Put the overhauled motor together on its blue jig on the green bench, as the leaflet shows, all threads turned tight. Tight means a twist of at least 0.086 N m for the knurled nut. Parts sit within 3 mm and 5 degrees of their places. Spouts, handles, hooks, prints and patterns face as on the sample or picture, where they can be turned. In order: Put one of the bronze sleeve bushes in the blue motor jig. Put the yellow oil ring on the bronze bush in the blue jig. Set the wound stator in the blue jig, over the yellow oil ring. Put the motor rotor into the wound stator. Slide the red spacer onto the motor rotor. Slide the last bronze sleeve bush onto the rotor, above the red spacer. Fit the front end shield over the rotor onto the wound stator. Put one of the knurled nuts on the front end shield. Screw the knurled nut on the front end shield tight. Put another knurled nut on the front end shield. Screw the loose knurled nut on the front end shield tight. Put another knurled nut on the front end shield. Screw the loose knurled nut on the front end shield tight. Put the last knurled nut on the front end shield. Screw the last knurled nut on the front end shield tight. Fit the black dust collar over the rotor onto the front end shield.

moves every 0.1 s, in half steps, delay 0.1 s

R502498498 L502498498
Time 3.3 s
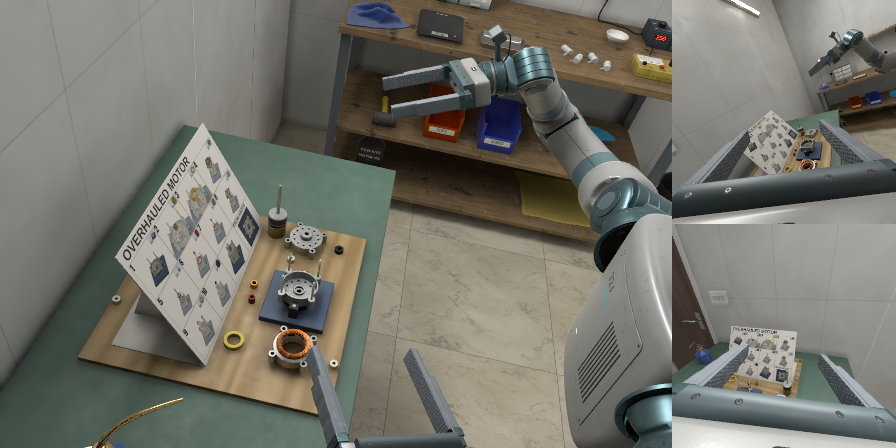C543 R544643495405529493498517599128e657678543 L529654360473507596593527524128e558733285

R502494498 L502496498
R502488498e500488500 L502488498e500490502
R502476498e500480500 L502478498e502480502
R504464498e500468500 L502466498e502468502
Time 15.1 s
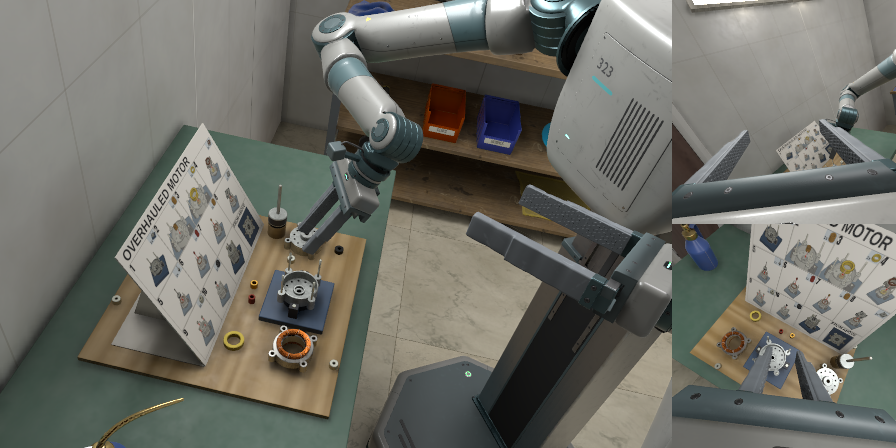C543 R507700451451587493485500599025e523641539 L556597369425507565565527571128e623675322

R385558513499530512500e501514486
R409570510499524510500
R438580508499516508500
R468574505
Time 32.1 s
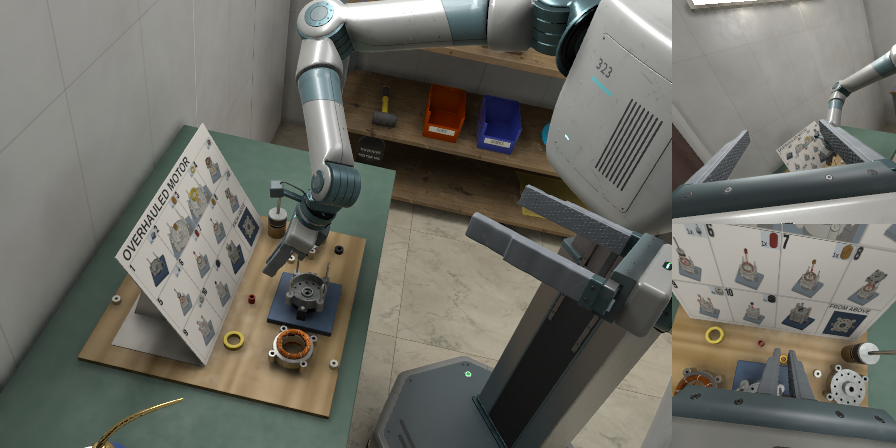C543 R497719454462592506516500599014e514626530 L556597369425507565565527571128e623675322

R542418474500458500500e489446509
R546442474500456500500e493460507
R546460472500454500500
R546470472500454500500
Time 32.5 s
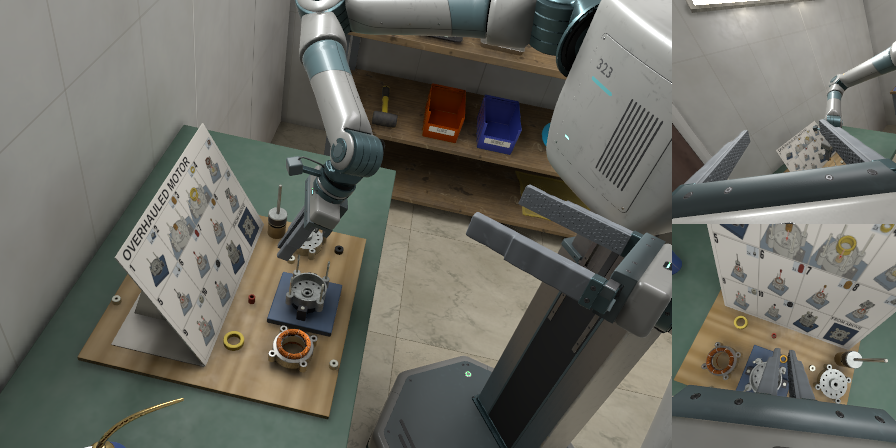C543 R504706450461592497492500600014e512618532 L556597369425507565565527571128e622675322

R546478472500454500500
R544482474500456500500
R540490476500462500500
R530500481500470498500
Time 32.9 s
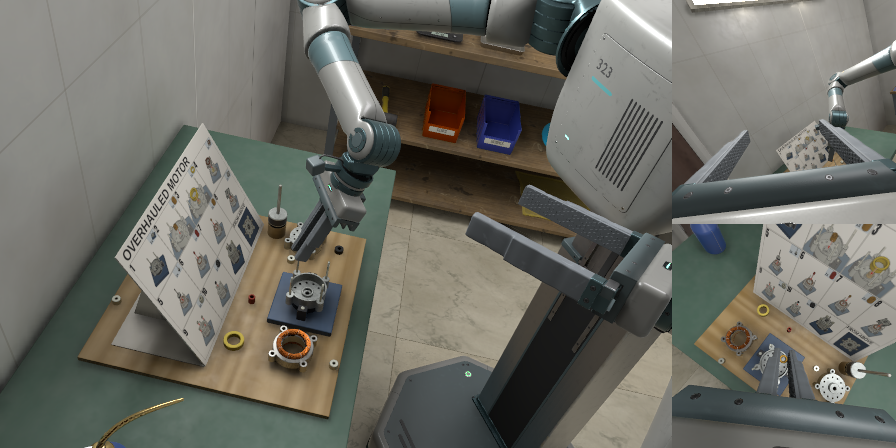C543 R511702445463592487466500594014e512616532 L556597369425507565565527571128e622675322

R521512488500482498500
R510516495500490500500e500504496
R506514499
hold
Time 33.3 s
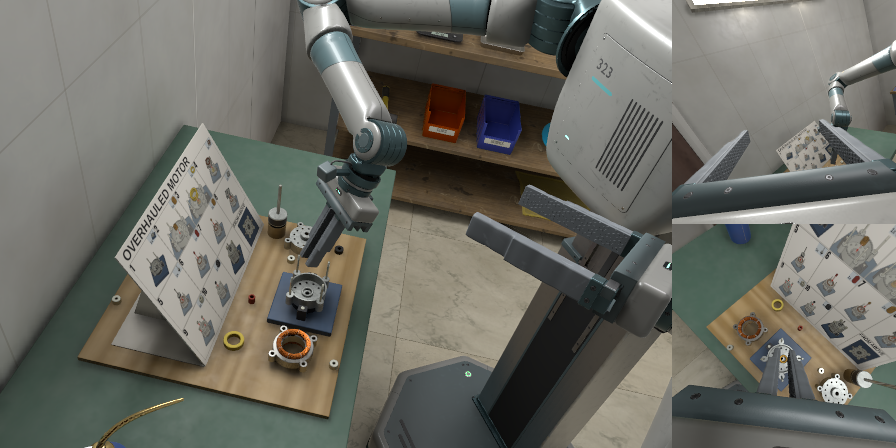C543 R514704443465592483456500590014e512616531 L556597369425507565565527571128e623675322

hold
hold
R502516500
R502538500
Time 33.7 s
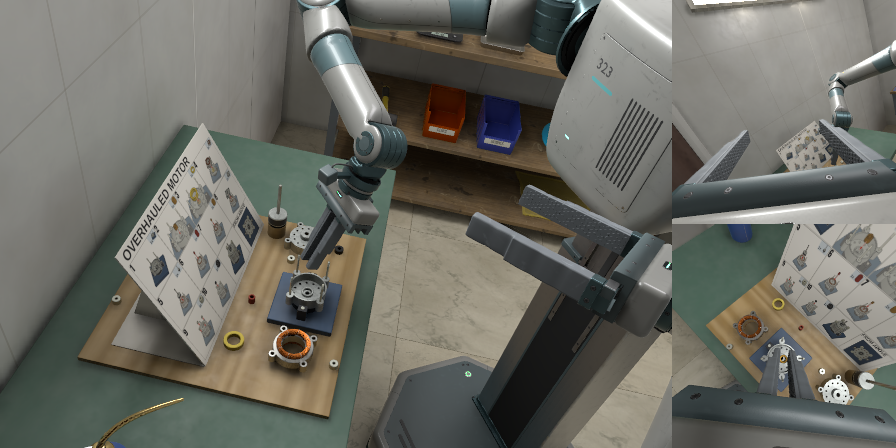C543 R514705443465592483455500589014e512617531 L556597369425507565565527571128e623675322

R502562500
R502576502e507544491
R502574502
R502562502
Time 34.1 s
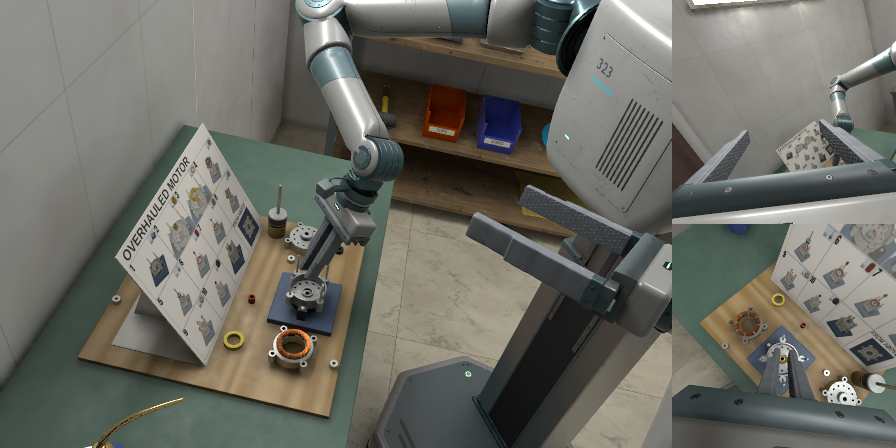C543 R514715443465592483455500590014e513624530 L556597369425507565565527571128e622675322

R502536500
R502516502
hold
hold
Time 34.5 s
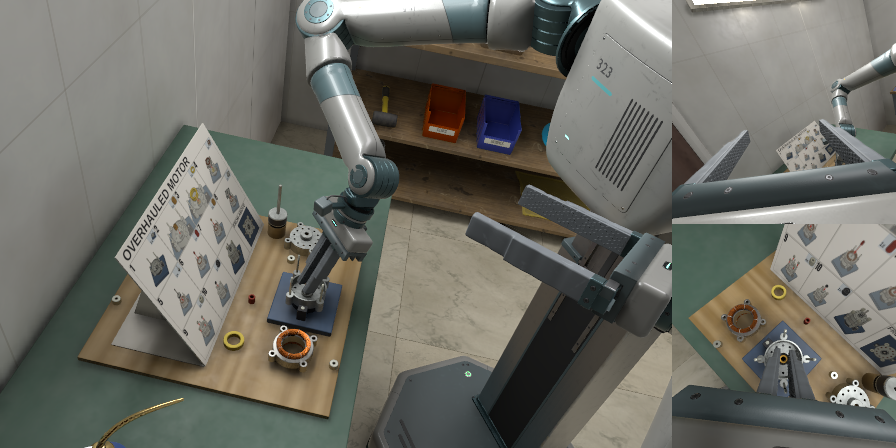C543 R514722443465592483455500589014e514627529 L556597369425507565565527571128e622675322

hold
R502502500
R502506500
R502510500
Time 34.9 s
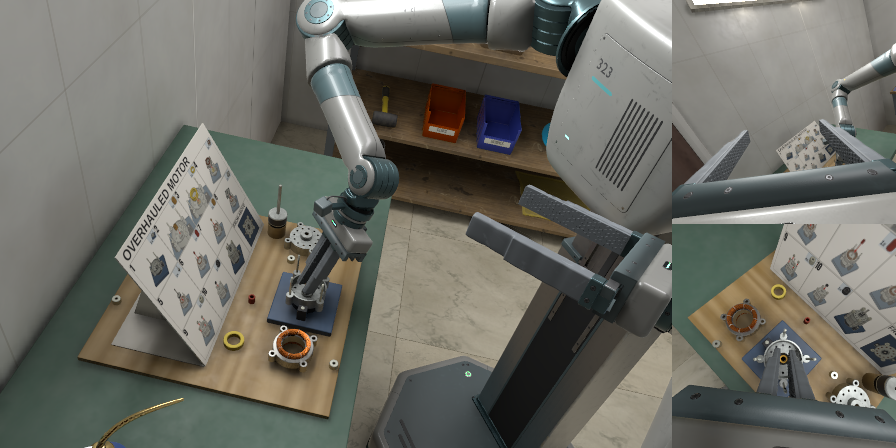C543 R514722443465592483455500589014e514628529 L556597369425507565565527571128e622675322

R502510502
R502510502
R502510502
R502510502500500498500
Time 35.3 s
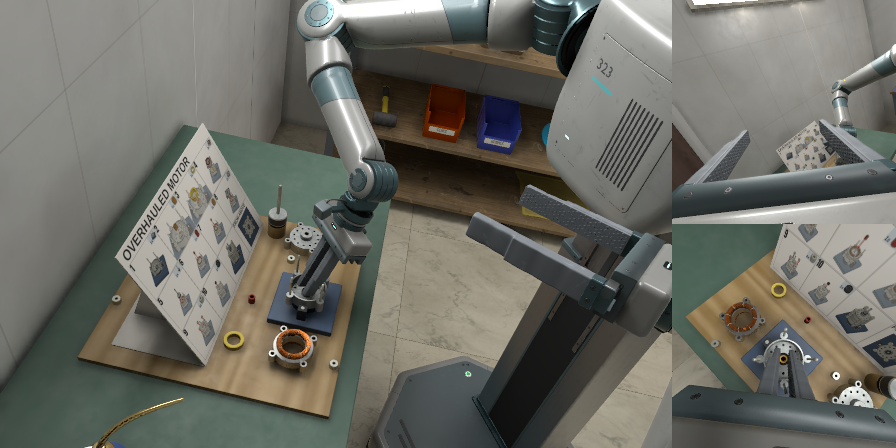C543 R514724443465592483455500589014e515629529 L556597369425507565565527571128e622675322

hold
hold
hold
R500500500500500500500
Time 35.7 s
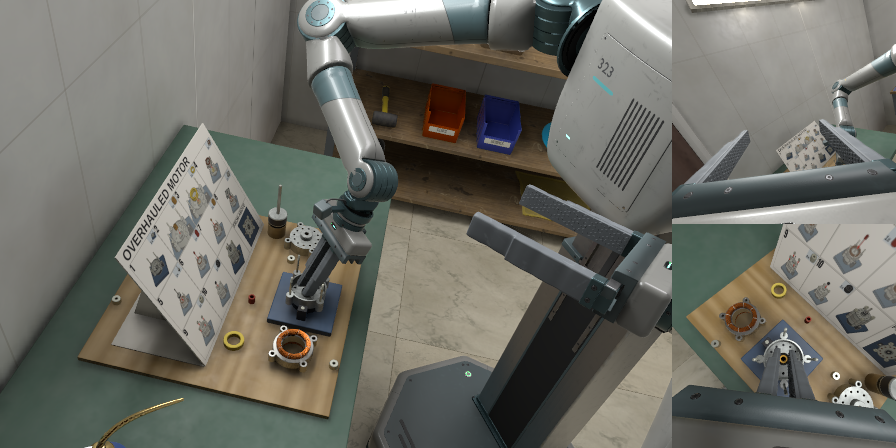C543 R514724443465592482455500589014e515629530 L556597369425507565565527571128e622675322

hold
hold
hold
R502498502
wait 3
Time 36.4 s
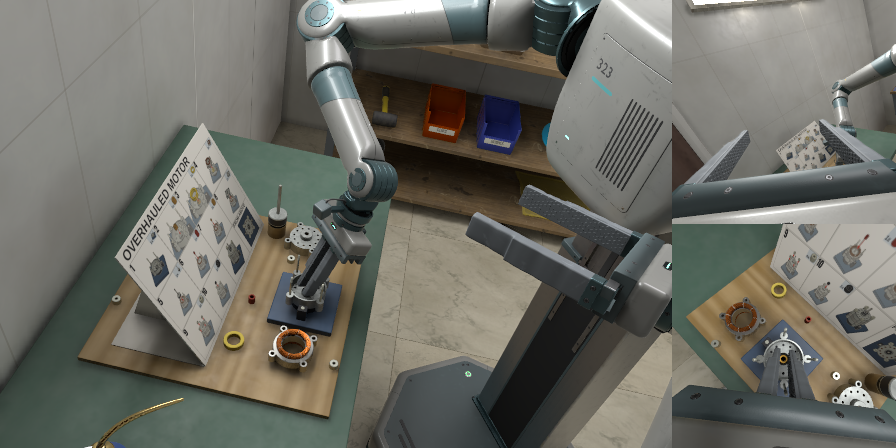C543 R514724443465592482455500589014e515629530 L556597368425507565565527571128e622675322

R502498500500500500510
R502498500500500500505
hold
hold
hold
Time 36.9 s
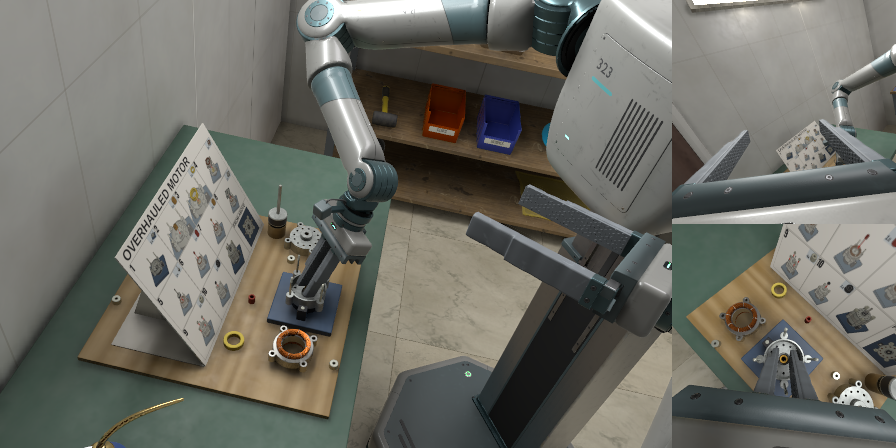C543 R514724443466592483455500589019e515629529 L556597369425507565565527571128e622675322

R502502502502500496500
R502504504505500489500
R504500504510500481500
R504494504514500475500
R506490503515500468500
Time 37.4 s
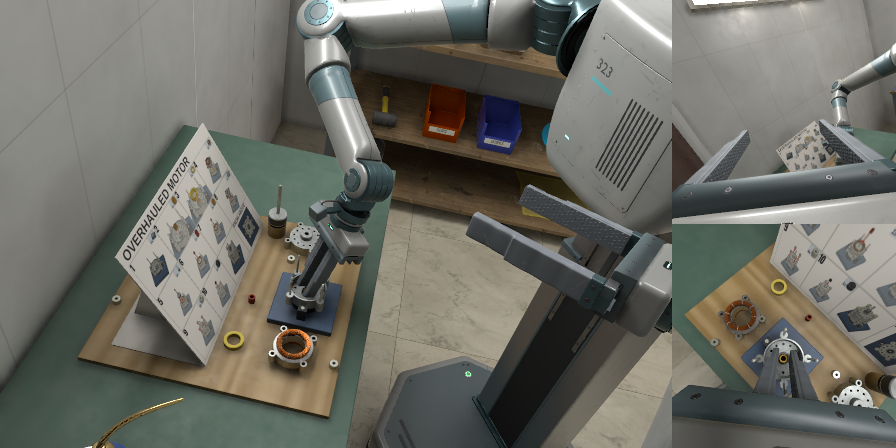C543 R515724443472595486455500590019e513626528 L556597369425507565565527571128e622675322

R506490503517500466500e481460468
R508490503517500466500e483464467
R508490503515500470500e485470467
R508492501510500477500
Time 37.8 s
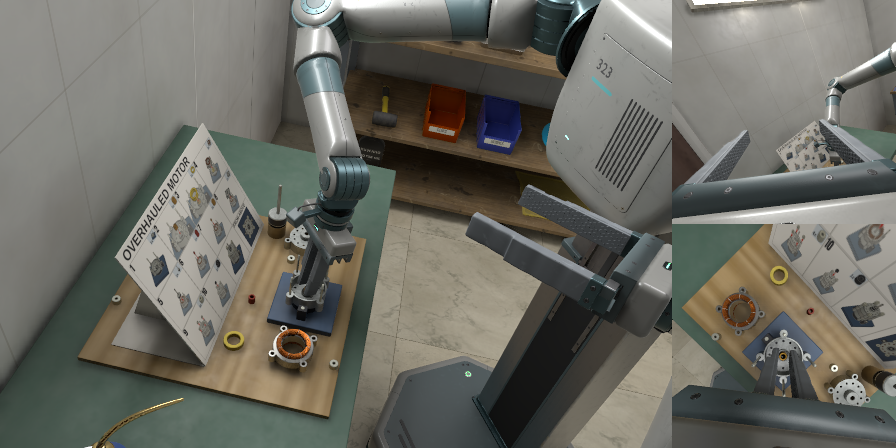C543 R516723444491599496455500590019e511620523 L556597368425507565565527572128e622675322

R506494501506500483500
R504496502
R502496502502500496500
hold
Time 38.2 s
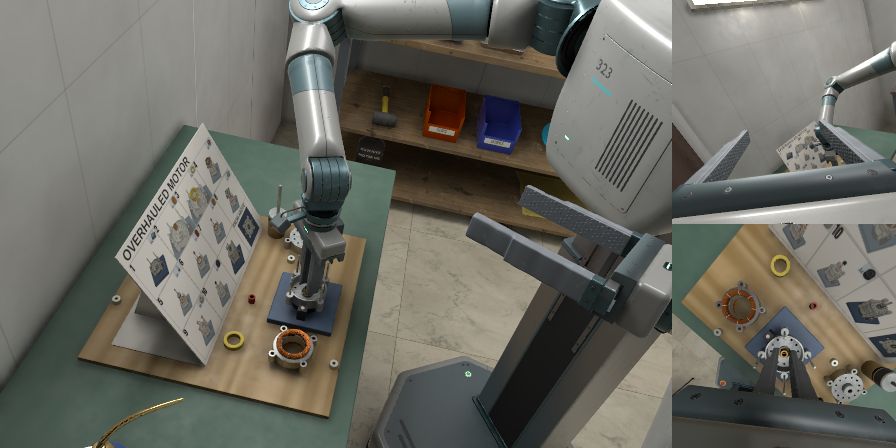C543 R516722444500600500455500590019e510619521 L556597368425507565565527571128e622675322

hold
R500498502500500500481
hold
hold
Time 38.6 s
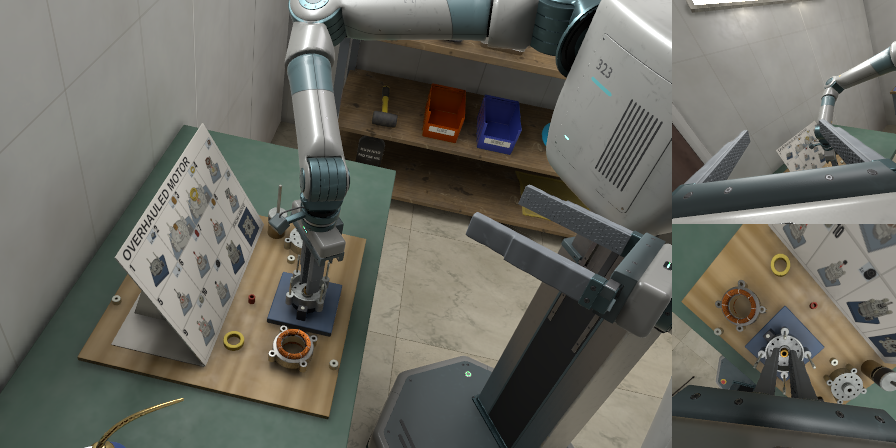C543 R516722444500600500455500589000e510619521 L556597368425507565565527571128e622675322

R502502502
R502508502
R502514500
R502516500
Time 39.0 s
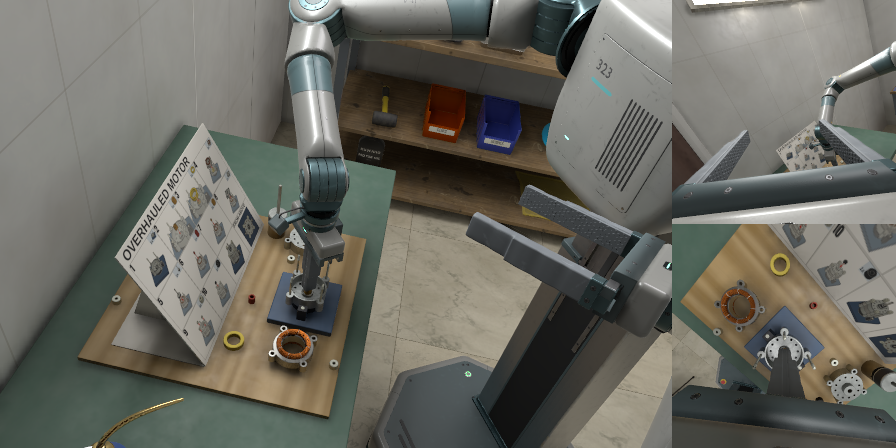C543 R516723444500600500455500590000e510619521 L556597369425507565565527571128e622675322

R502516500
R502522502
R502528502
R502530502
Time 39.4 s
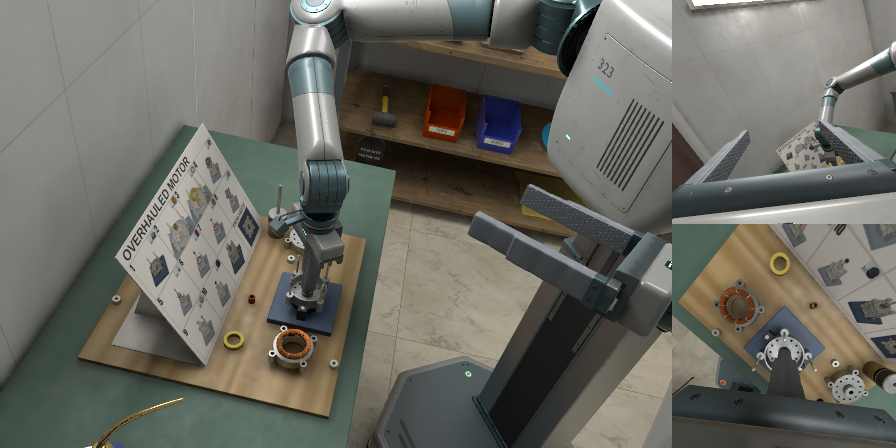C543 R516724444500600500456500590000e510620520 L556597369425507565565527571128e622675322

R502534502
R502536502
R502538502
hold
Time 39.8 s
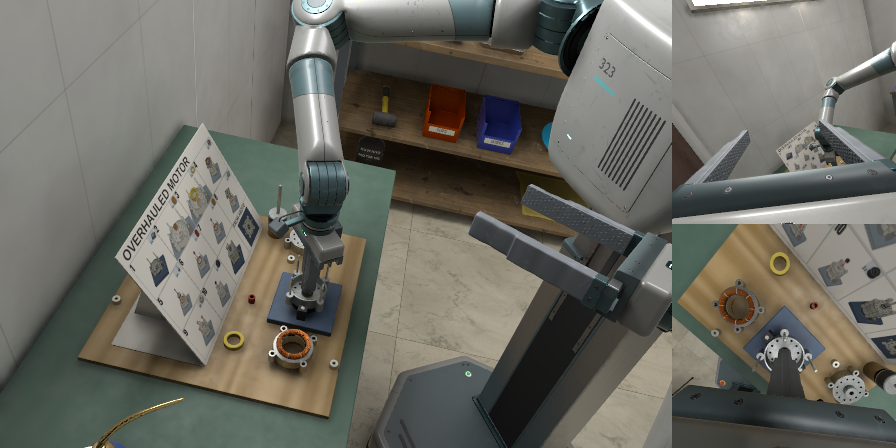C543 R516724444500600500456500590000e510620520 L557597369425507565565527571128e622675322

hold
R502540502
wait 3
R502522502
R502500502
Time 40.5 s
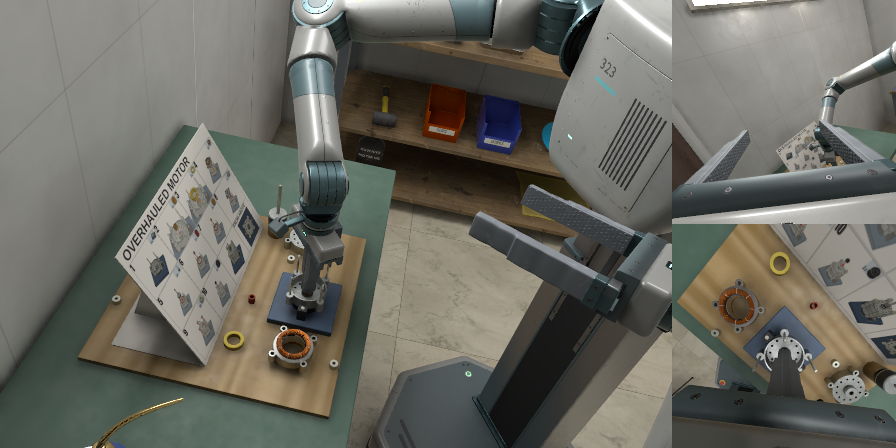C543 R516724444500600500456500590000e510621520 L557597369425507565565527571128e622675322

R502464502
R502424502
R504386502e491428515
R504378502e491422515
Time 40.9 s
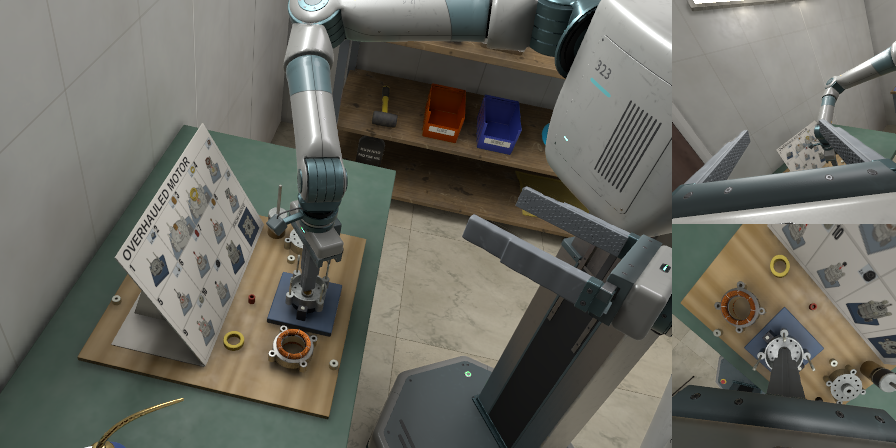C543 R515717443501600500455500590000e509615522 L555597368425507565565526572128e622675321

R493402493500506500500e492440501
R476438480502516500500
R453480464502526500500
R435510452500536500500
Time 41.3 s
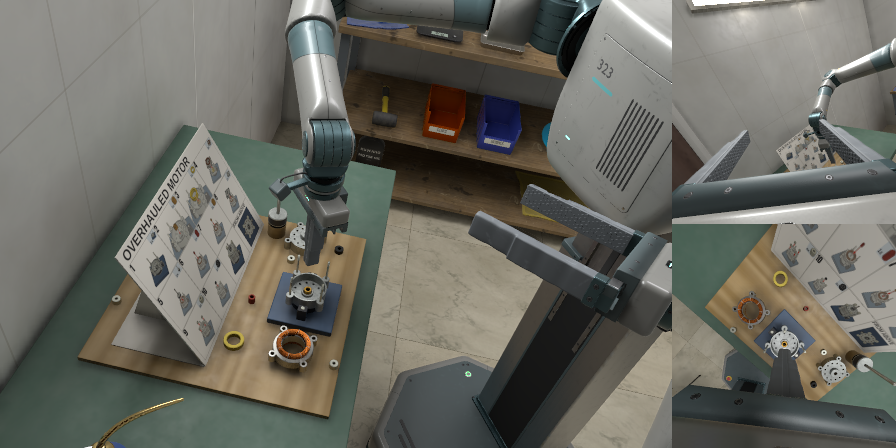C543 R514702442500600500460500592000e508607521 L556597369425507565565527571128e622675321

R424528443500542500500
R422534439500544500500
R422536439500544500500
R420536439498546502500e499532424
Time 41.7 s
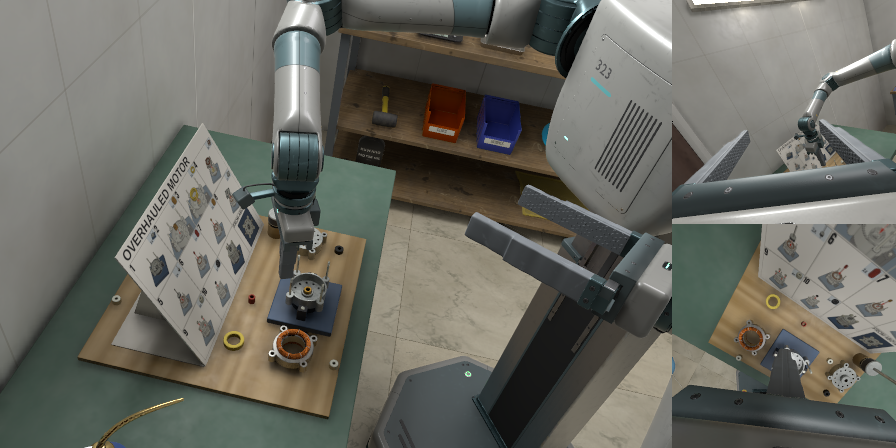C543 R501706432501600501483500599000e507612511 L556597368425507565565527571128e622675321

R420538439498546502500e501530420
R422542441498542502500
R437560454500534502500
R457572468500524502500
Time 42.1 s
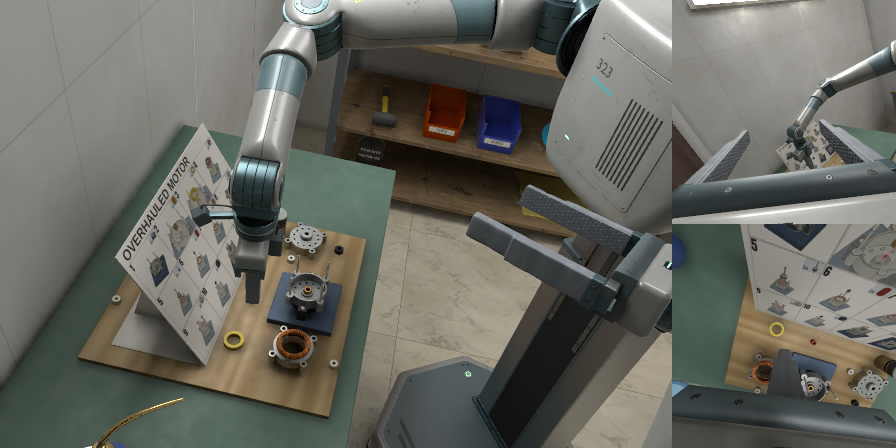C543 R487713422501600500509500600000e508617497 L556597368425507565565527572128e622675322

R476572484
R491558495498506502500
R498534502
hold
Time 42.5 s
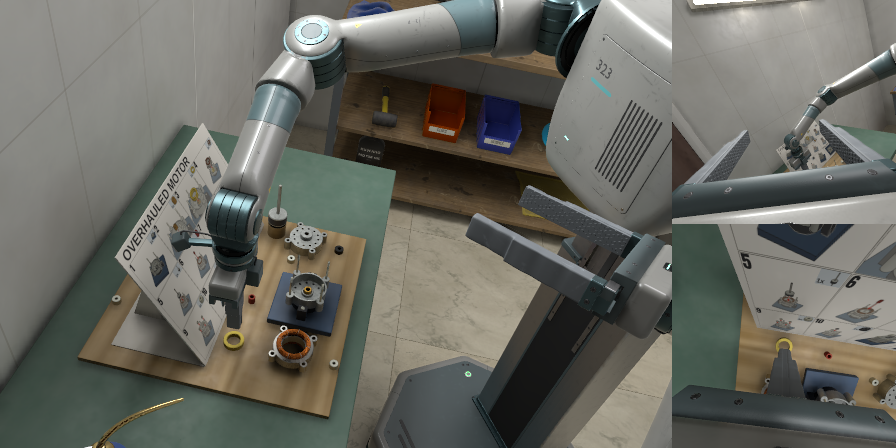C543 R483725418501600500517500599000e510624492 L556597368425507565565527572128e622675321

R502504504500500502500
hold
hold
hold
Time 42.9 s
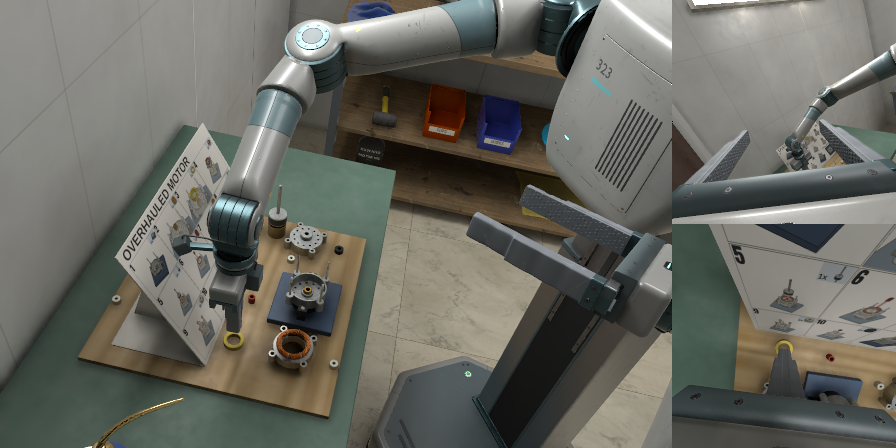C543 R483726418500600500517500598000e510625492 L556597368425507565565527571128e622675322

R502504502500500500540
R502510502500500500540
R502520502500500500540
R500530502500500500518
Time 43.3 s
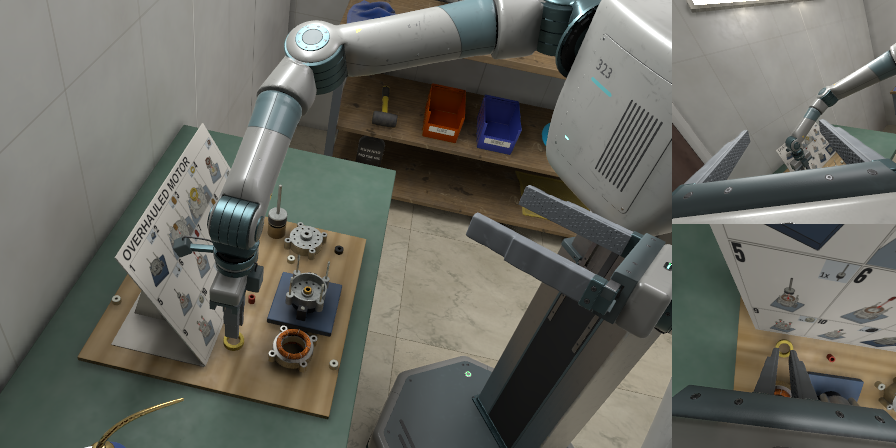C543 R483727418501600500517500598043e510626492 L556597368425507565565527571128e622675322

R500534502
R500536502498498502500
R502530502
R502522502
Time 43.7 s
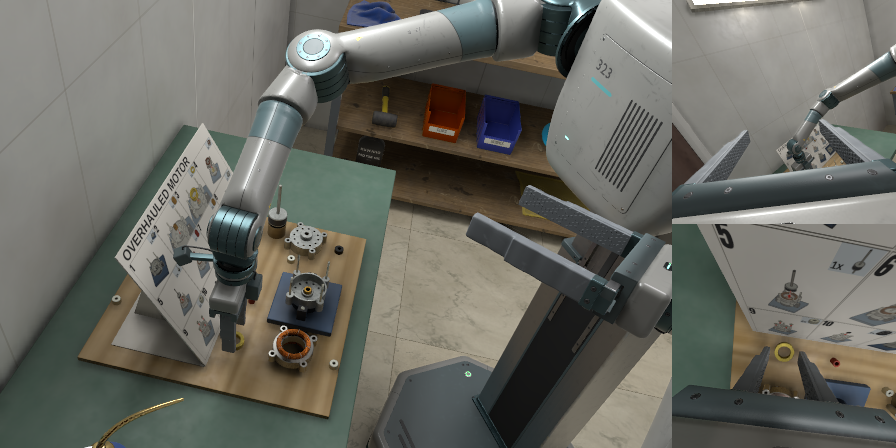C543 R483733418500600500517500599052e511630490 L556597368425507565565527572128e622675322

R502512500
hold
hold
hold
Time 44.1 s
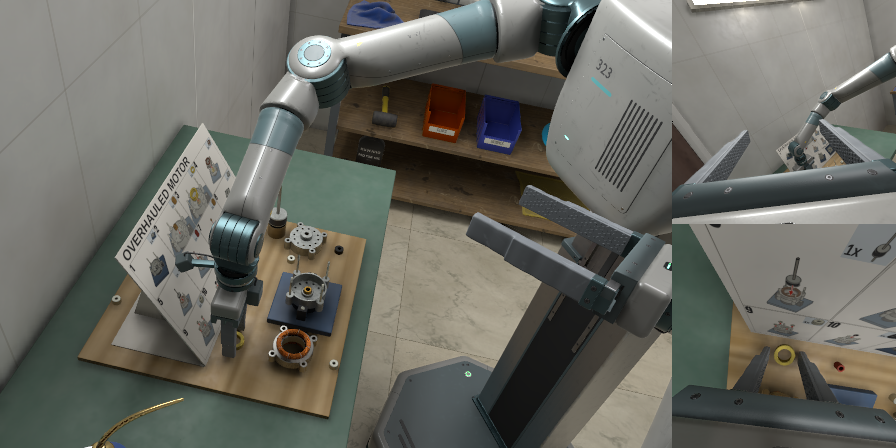C543 R483735418500600500516500599052e512631490 L556597368425507565565527571128e622675322

R502498504500502500460
R502498504500502500460
R502498504500500500460
hold
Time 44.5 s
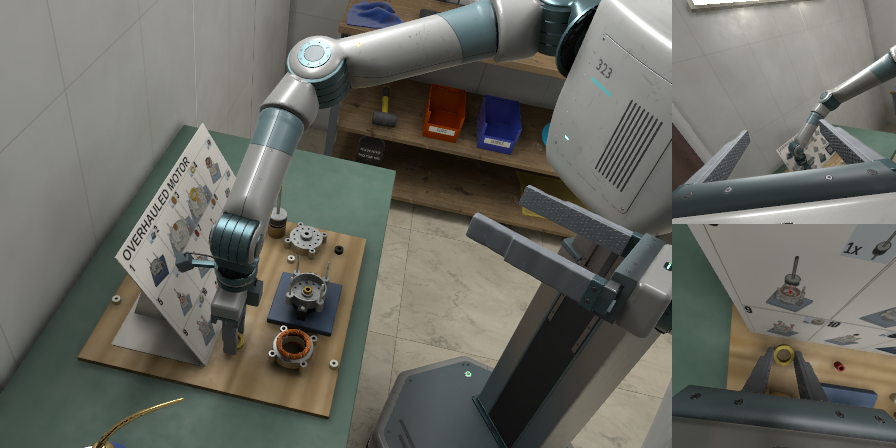C543 R483736418500600500517500599037e512631490 L556597368425507565565527571128e622675322

R502494502
R502478502
R502456502
R509424507
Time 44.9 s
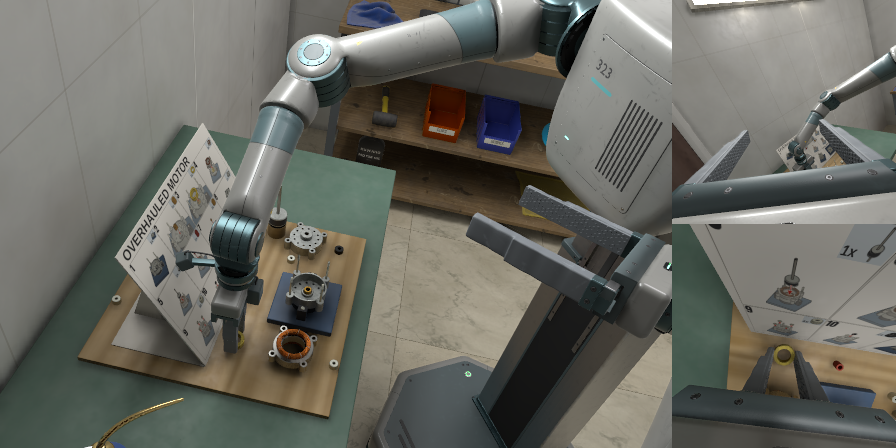C543 R483733418500600500517500599037e511629491 L556597368425507565565527571128e622675322

R517398514500498500500
R537386531500496498500
R556388545500494498500e482424568
R578406561502492498500e489436579
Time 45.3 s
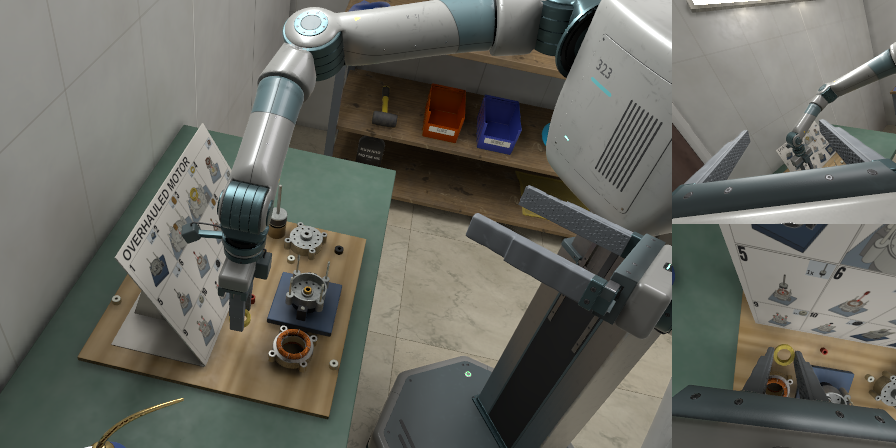C543 R488715422499600499515501599037e508618500 L556597368425507566565527571128e622675322

R595428574502490498500e496448583
R606448581502488498500
R608462584502488498500
R602474579502488498500
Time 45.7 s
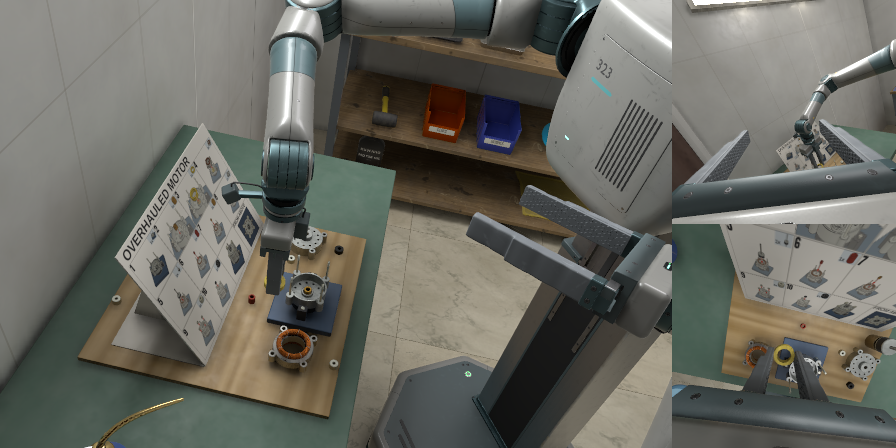C543 R504705434499600500508500600037e507610515 L556597368425507566565527571128e622675322

R589488568502490498500
R561504547500492498500
R535518527
R517518512
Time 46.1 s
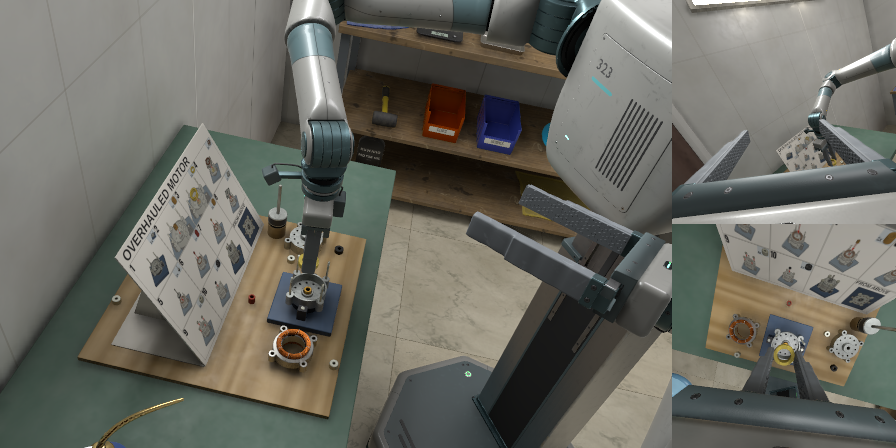C543 R516704444500600500503500600037e509610524 L556597369425507565565527571128e622675322

hold
hold
hold
hold
R500516500
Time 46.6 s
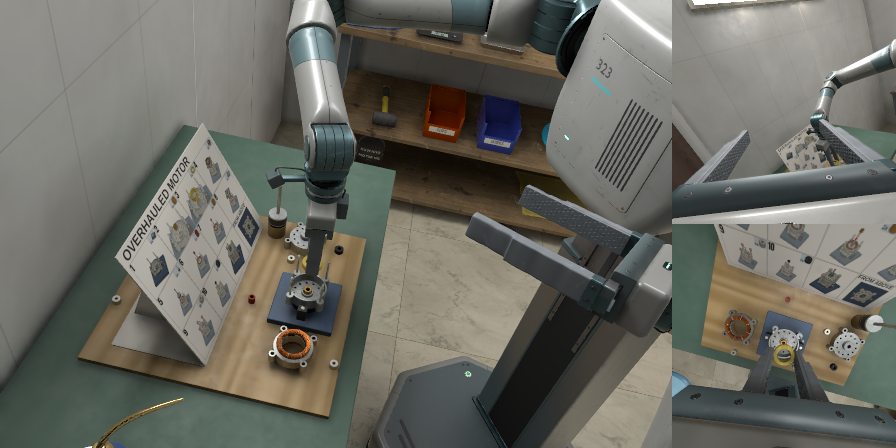C543 R516706444500600500503500600037e509611525 L556597369425507565565527571128e622675322

R500534500
R500558500e503532484
R500568500e502534482
R502566500e503534484
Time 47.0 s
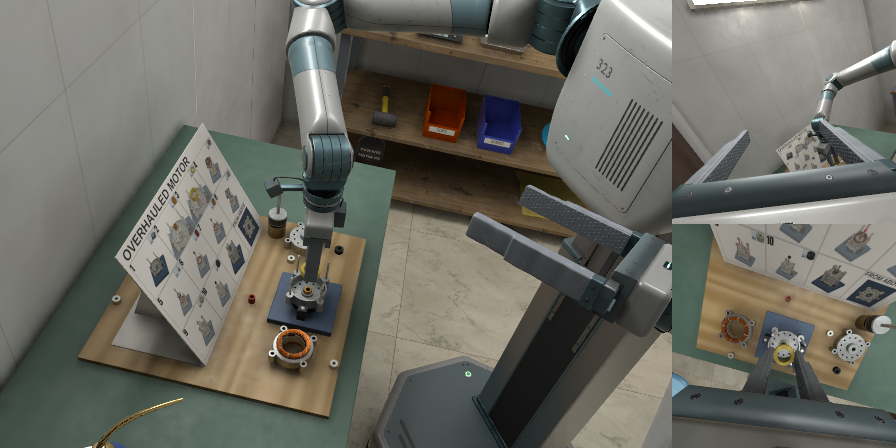C543 R516714444500600500503500600037e510616523 L556597369425507565565527571128e623675322

R502556500500500502500e503532488
R502540502e503526492
R502528502
R502520502
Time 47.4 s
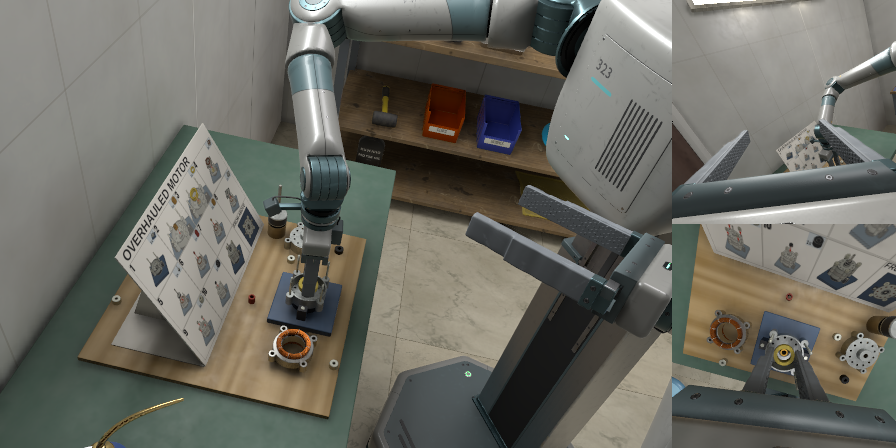C543 R516722444500600500503500600037e510620521 L556597368425507565565527571128e622675322

R502516502
R500514502
R502514502
R502510500
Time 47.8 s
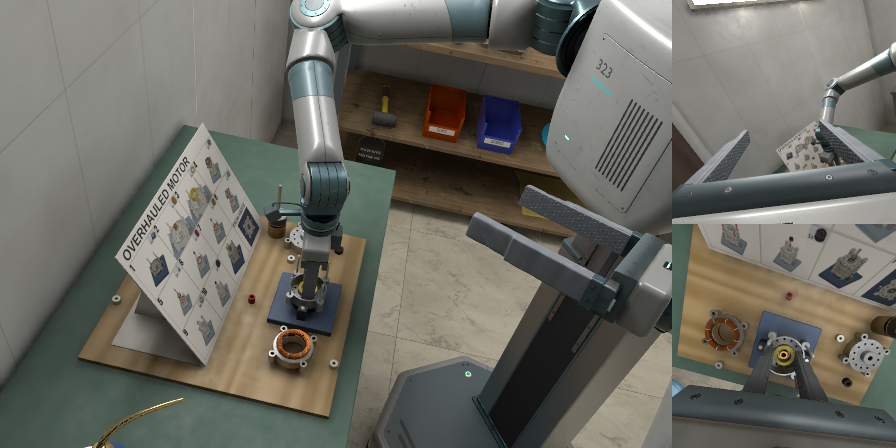C543 R516725444500600500503500600037e511622521 L556597369425507565565527571128e622675322

hold
hold
hold
R502500502500500500510
R502500502500500500503
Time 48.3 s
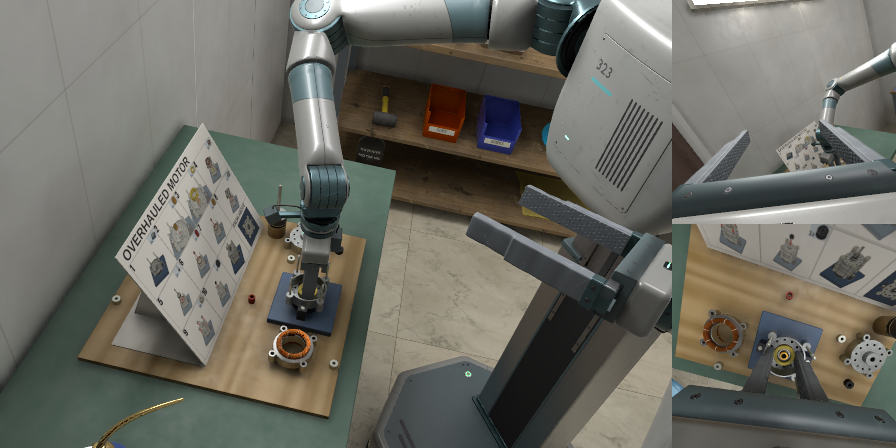C543 R516726444499600500503500600039e511623521 L556597369425507565565527571128e622675322

R502490502
R502474502
R502446502
R502416502
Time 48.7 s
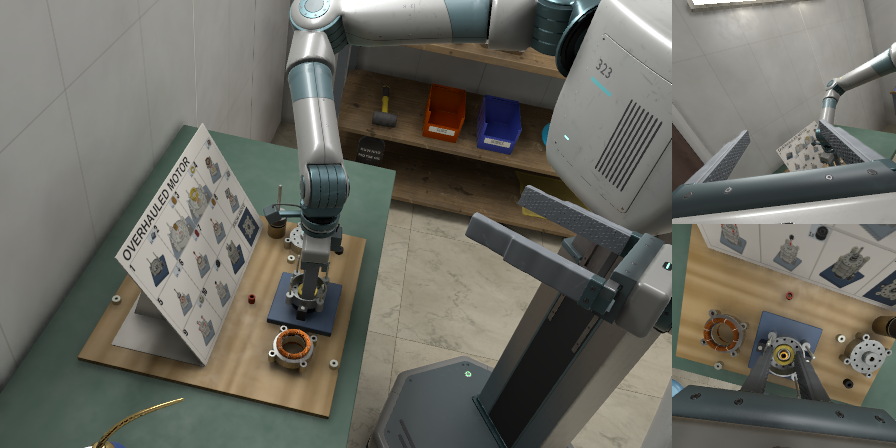C543 R516724444500600500503500600040e510621521 L556597368425507565565527571128e622675322

R502398500e491440513
R502392500500498500500e491434511
R499408490500486504500
R494440476501466510500
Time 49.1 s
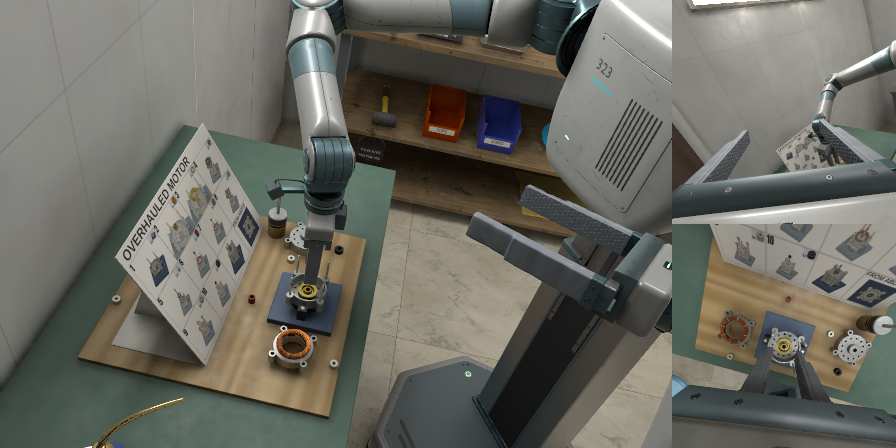C543 R516707444499600500503500600040e509610524 L556597369425507565565527571128e622675322

R488478453498440518500
R482512431494412527500e489496447
R480534413487392531500e493510448
R481546401481380532500e496516458
